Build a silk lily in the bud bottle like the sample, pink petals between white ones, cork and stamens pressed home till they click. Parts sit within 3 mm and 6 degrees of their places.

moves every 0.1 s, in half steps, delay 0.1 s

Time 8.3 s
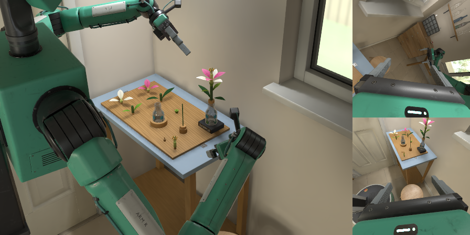C534 R525726549482561577592484535110e482735440 L494686636560547436478433430110e369676676

R499540498e501540502 L499538498e506542500
R499538498e501540502 L499536498e506542500
R499536498e503540503 L499536498e506542500
R499538498e503540503 L499538498e506542500
R499540498e501540502 L499540498e506542500
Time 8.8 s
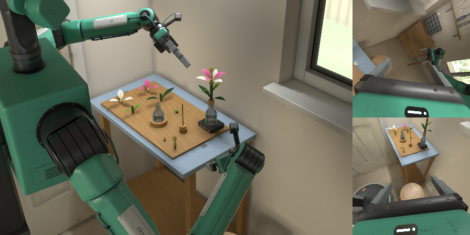C534 R525738548482561577592484534110e482746440 L494697636560547436478433430110e369687675

R498540499e501540502 L498538499e506542500
R498536499e503540503 L498536499e506540500
R499538498e501540502 L499538498e506542500
R499538498e501540502 L499536498e506540500
R499540498e501540502 L499538498e504542499
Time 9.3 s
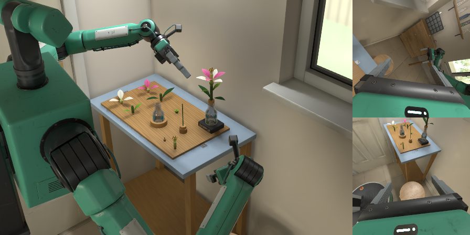C534 R525749548482561577592484535110e482757440 L494709636560547436478433430110e369698675

R499536498e503540503 L499536498e504542499
R499538498e503540503 L499538498e506542500
R498538499e503540503 L499538498e504542499
R498540499e501542502 L499540498e504542499
R499538498e501542502 L499538498e504542499
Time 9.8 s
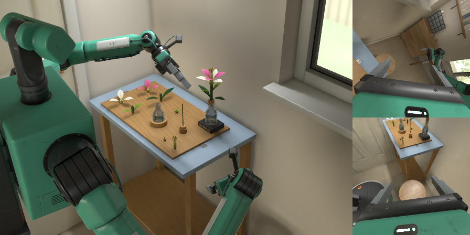C534 R524760549482561577592484535110e482768440 L495720636560547436478433430110e369710675

R499540498e501542502 L498540499e504542499
R499540498e501542502 L498540499e504544499
R498540499e501542502 L499540498e504544499
R498538499e503540503 L499536498e504542499
R499532498e505540504 L499532498e506540500
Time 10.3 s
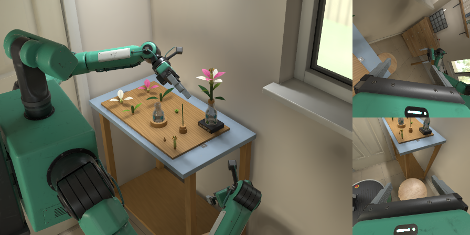C534 R524772549482561577592484535110e482780440 L495731636560547436478433430110e369721675

R501524498e507536504 L499524498e506534502
R501514498e505522506 L497514497e506522500
Re501506502
hold
hold
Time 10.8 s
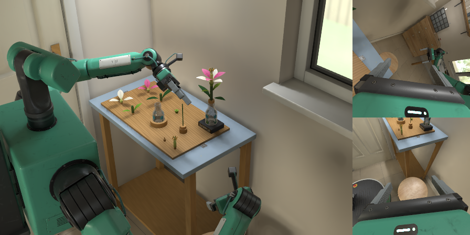C534 R525776548482561577592484535110e483784441 L494736636561547436478433430110e369726676

hold
hold
R498500499 L495510509504496501460
L490522522510492503460
L484530533517488505460
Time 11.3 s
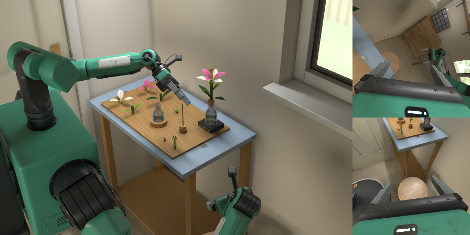C534 R525776548482561577592484535110e483785441 L493738638562550439481435427089e368725676

L483534539521482506460
L481538543525478507466
L479540544529476508500
L479540544531476509500
L481538543529476508500
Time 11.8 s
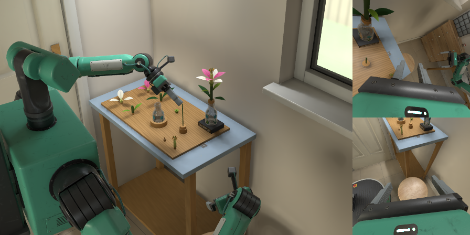C534 R524776548482561577592484535110e482785441 L489749650567566466501454411036e359720676

L481538543529476508500
L482538541531476509500
L484540541531476509500
L486542542529476508500
L486544542527476508500
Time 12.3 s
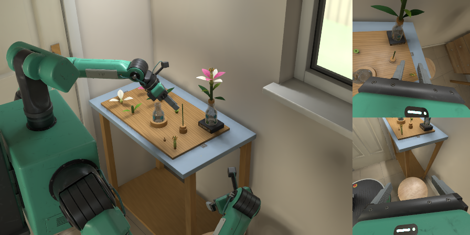C534 R524776548482561577592484535110e483785441 L484761662565576501525480405036e357719676

L489542538527478508500
L493540533523482507500
L499536527517486505500
L506530516512492503500
L509524507506496502500
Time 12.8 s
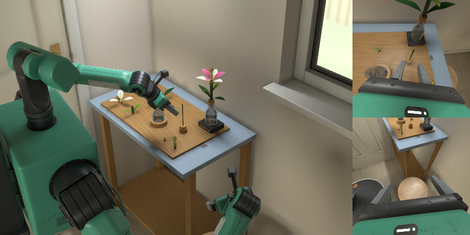C534 R524776549482561577592484535110e483785441 L484772671559577525539499408036e360723676

L504512501
hold
hold
hold
hold
L508510502e510502501
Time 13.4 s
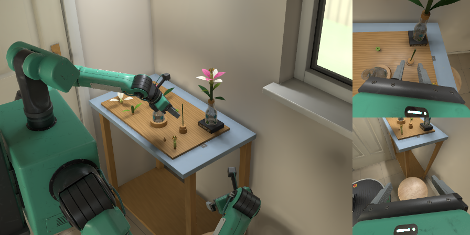C534 R524776548482561577592484535110e482785441 L484773671559577525540500408036e361724676

L515524504501500498500e519508499
L521536506e523514498
L524544509501500498500
L524542509
L519538507
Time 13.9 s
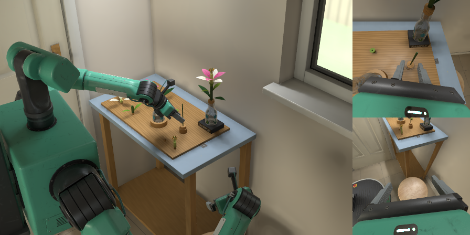C534 R525777549482561577592484535110e483785441 L491784674560576525540499408036e366728675

L513528504501500498500
L510518503
hold
L500500500
L498498499502500501464
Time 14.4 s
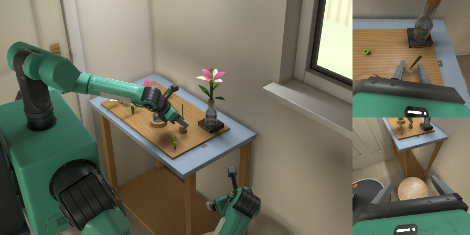C534 R524776548482561577592484535110e483785441 L493788674560576525540499408036e369731674

hold
hold
hold
hold
hold
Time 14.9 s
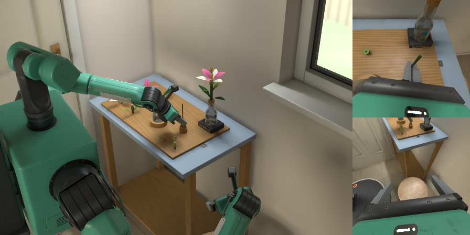C534 R524777548482561577592484535110e483785441 L493788674560576526540500408003e369731674

L498484499
L498468499
L498450499
L495436503
L478426510498500499500
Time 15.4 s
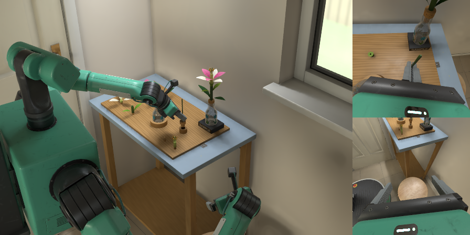C534 R524777548482561577592484535110e483785441 L492779675560576526540500408003e368727675

L460424524
L447436531
L443450533
L447464531
L452472528
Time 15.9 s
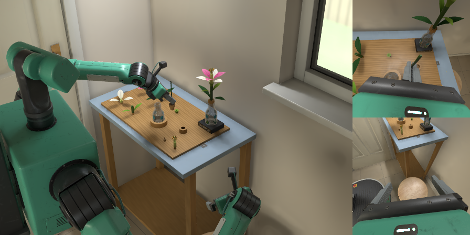C534 R524776548482561577592484535110e483785441 L479763683560576525540499408003e353719676

L460482524499498502500e468478497
L468488518
L478492512500500500500
L483496508
L491498504
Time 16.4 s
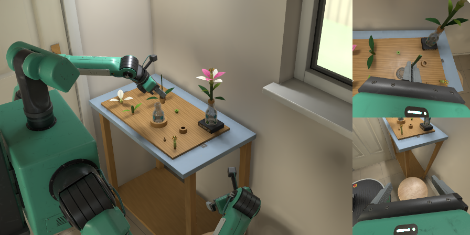C534 R524777549482561577592484535110e482785441 L471761688560576526540499408003e345715675

hold
hold
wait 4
L493496502
L486498506
L481500509501500498500
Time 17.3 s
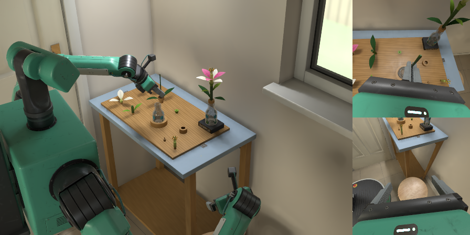C534 R524777549482561577592484535110e482785441 L469761689560576526540499409003e344714674

L481502509
L485502508
L490504505
L495506503
L498508499
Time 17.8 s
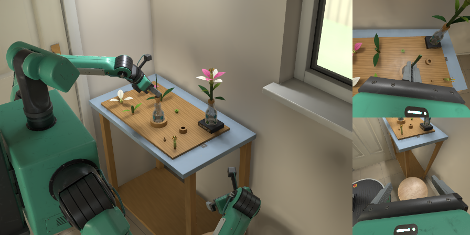C534 R524777549482561577592484535110e482785441 L466762692560576526540499409003e340713674

L499508498
L499508498
L499508498
L499508498
hold
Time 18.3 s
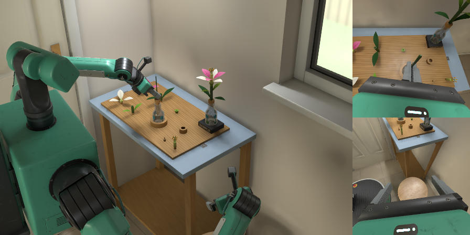C534 R524777549482561577592484535110e483785441 L466765692560576526540499409003e340714674

hold
hold
L499506498
L501512498
L501512498
L499510498
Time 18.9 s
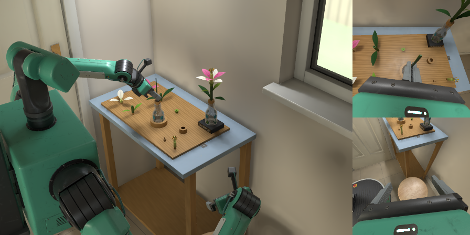C534 R524776549482561577592484535110e483785441 L466767692560576526540499409003e341714674

L499510498
L499514498
L499518498
L499520498
L501524498
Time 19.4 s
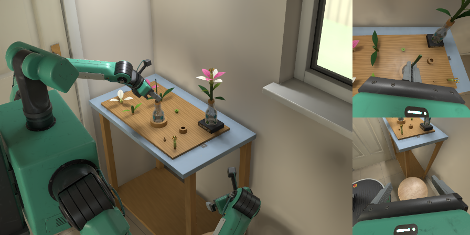C534 R524776548482561577592484535110e482784441 L466768692561575526540499409003e341715674

L501526498
L499530498
L499532498
L499534498
hold
